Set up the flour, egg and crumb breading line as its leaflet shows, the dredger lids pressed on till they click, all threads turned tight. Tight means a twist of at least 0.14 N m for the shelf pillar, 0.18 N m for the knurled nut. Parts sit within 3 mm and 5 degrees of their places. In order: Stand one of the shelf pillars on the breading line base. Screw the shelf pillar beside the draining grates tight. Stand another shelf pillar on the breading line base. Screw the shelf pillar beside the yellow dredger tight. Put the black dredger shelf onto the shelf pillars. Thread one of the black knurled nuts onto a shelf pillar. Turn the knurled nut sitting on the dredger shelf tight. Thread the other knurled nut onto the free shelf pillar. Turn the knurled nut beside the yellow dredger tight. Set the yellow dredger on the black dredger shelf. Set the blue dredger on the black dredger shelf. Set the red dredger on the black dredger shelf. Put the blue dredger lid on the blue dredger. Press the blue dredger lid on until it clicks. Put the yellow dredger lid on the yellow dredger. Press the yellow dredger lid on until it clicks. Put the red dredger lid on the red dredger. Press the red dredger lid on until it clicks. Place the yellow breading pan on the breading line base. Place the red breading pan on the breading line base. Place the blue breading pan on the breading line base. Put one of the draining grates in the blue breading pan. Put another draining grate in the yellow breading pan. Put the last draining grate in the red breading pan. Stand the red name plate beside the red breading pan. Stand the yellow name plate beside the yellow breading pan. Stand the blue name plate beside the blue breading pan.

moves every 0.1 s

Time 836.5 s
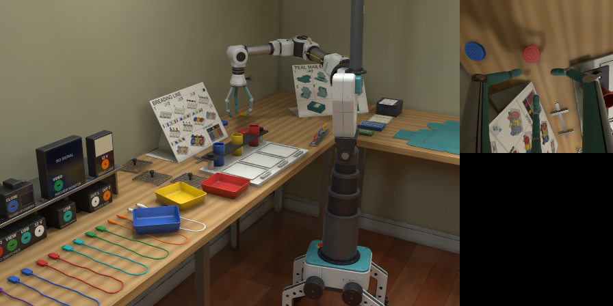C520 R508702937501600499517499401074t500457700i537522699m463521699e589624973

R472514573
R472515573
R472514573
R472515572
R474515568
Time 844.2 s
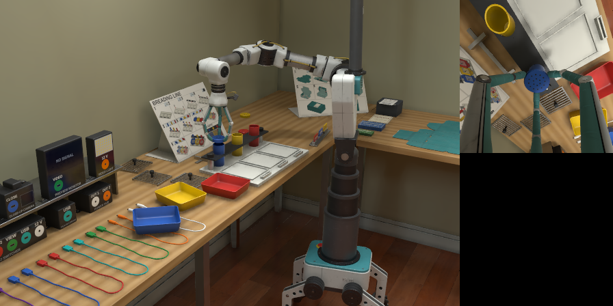C520 R487695827500600500491500400052t500468698i528517699m473516699e540618899

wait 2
R501500499
R501502499
R501504499
R501505499
R501505498
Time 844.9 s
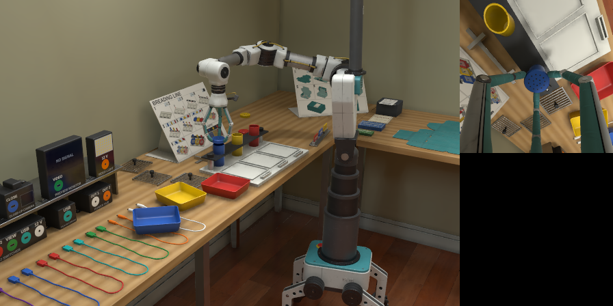C520 R487697827500600500491500400052t500468698i528517699m473516699e539619899

R501506498
R501506498
R501506499
R501505499
R501505499t500514498i478486493m522489494
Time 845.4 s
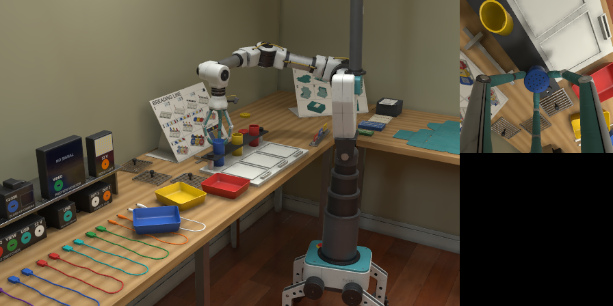C520 R487699827500600500491500400052t500468698i528517699m473516699e539620899

R501505499
R501505499
hold
Rt500514497i479489494m519490494
R501500499t500513497i480489494m518491495
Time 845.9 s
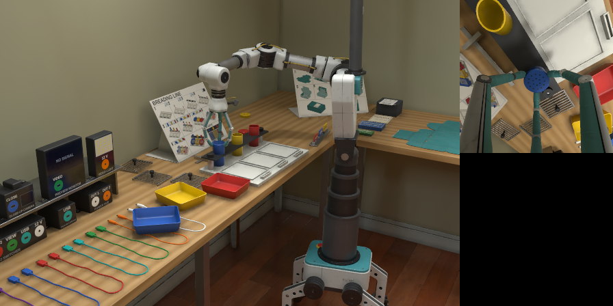C520 R487701827500600500491500400052t500467699i529516699m473516699e539621899

Rt500512497i481490494
Ri481490495
hold
Rt500509498i485492496m514493496
Rt500503500i495497499m505498499
Rt500499500i501500500m499500500
Rt500499500i501501500m499501500
Rt500498500i501501500m499501500
Rt500498500i502501500m498501500
Rt500496500i503502500m497502500
Rt500497500
Rm497502500
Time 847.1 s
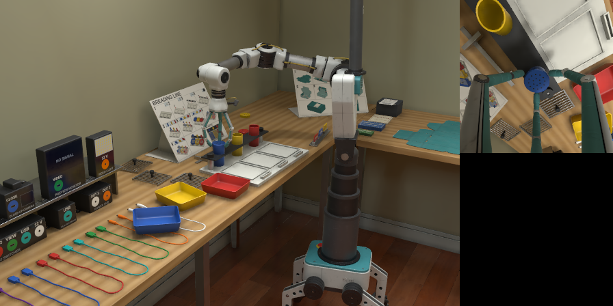C520 R487701827500600500491500400063t500462699i533519699m468519699e539621899

Rm498501501
R500498498t500499501i501500501m498501501
R500492498
R501485498
R501481499
R501481499
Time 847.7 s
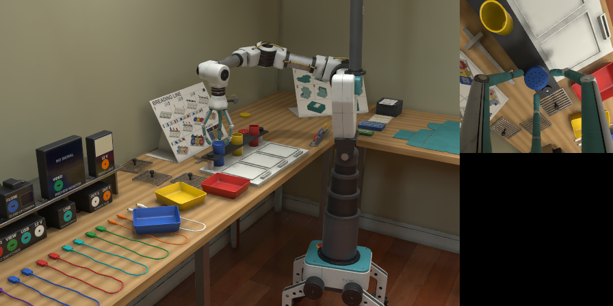C520 R487698827500600500491500400066t500461700i534520700m466520700e539620899

R501487499
hold
hold
hold
Rt500506500i495498500m504497500
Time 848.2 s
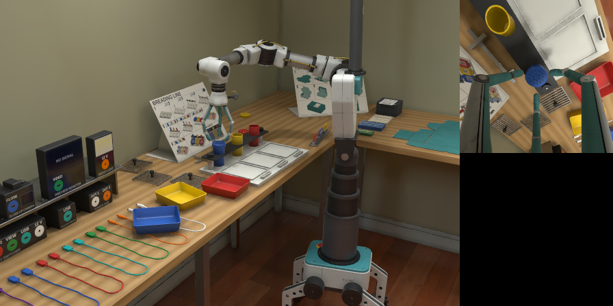C520 R487695827500600500491500400066t500461700i534519700m466520700e540618899

hold
Rt500506500i495497500m504497500
Rt500506500i495497500m505497500
Rt500506500i495497500
Rt500506500i495497500m505497500
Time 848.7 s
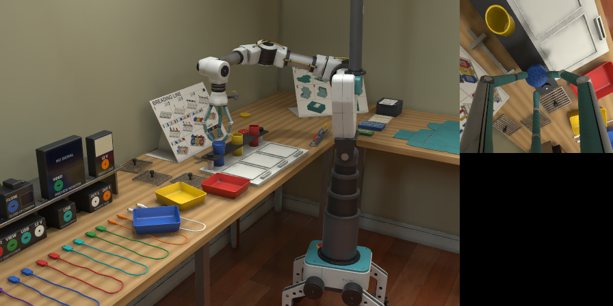C520 R487695827500600500491500400048t500471700i527515700m473516700e540618899

Rt500506500i495497500m505497500
Rt500506500i495497500m505497500
Rt500506500i495497500m505497500
Rt500506500i495497500m505497500
Rt500506500i495497500m505497500
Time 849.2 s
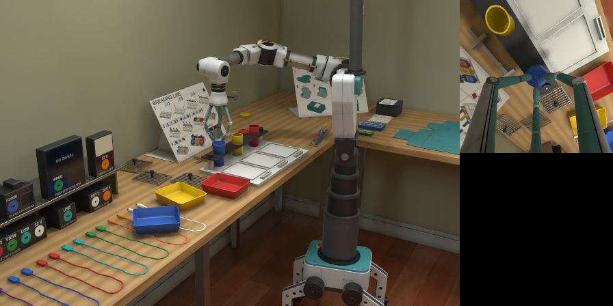C520 R487695827500600500491500400030t500481700i519511700m480511700e540618899

Rt500506500i495497500m505497500
Rt500506500i495497500m505497500
Rt500506500i495497500m505497500
Rt500506500i495497500m505497500
Rt500506500i495497500m505497500
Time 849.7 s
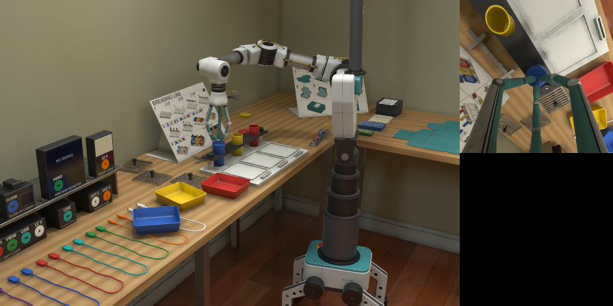C520 R487695827500600500491500400011t500491700i511506700m488507700e540618899

Rt500506500i495497500m505497500
Rt500505500i495497500m505497500
R501502499i495497500m505497500
R501507499i495497499m505497499
R501511499t500505498i494496498m505497498
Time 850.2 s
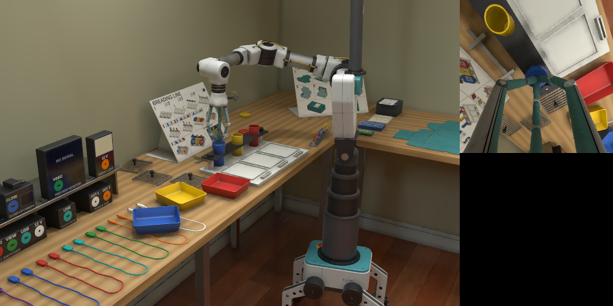C520 R487696827500600500491500400000t500495701i506504701m494503700e540619899

R501512499t500506497i493496497m506496497
R501510499
R501509499t500506498m506496497
R501510499t500508498i492495497m508495497
R500512499t500512495i487492494m513492494
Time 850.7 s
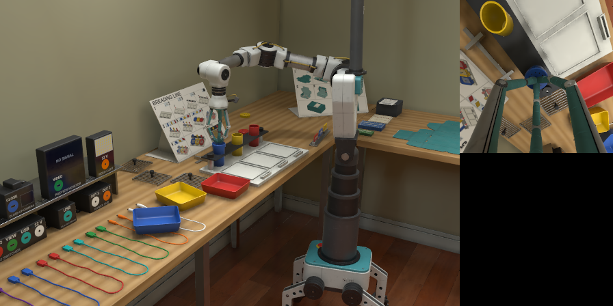C520 R487698827499600500490500400000t500497700i505504700m494504699e539620899

R500512499t500513495i485490493m515491493
R500512499
R500508499t500512496m514491494
R500503498
R500498498
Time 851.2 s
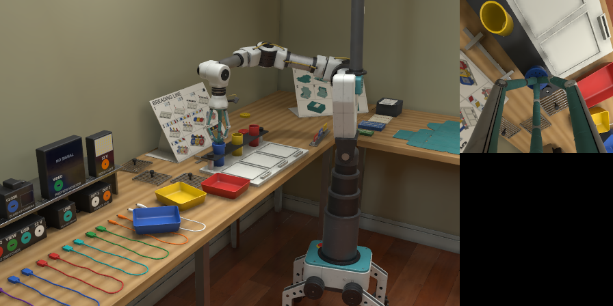C520 R487699827500600500490500400000t500497699i504504699m495503699e539620899

R501494498
R501492498
hold
hold
hold
